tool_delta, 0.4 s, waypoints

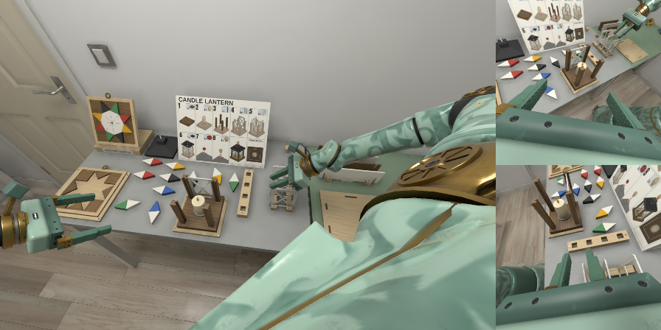R 88 560 413, -73 68 8, 11 1 99, 28. L -375 459 242, 60 58 56, 68 1 -73, 110. Base. Head -38 49. Camera 1544, 0 76 66, 100 0 0

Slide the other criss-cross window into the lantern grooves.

R459503473497509498500 L500500500500500500500 B500500500 E501500
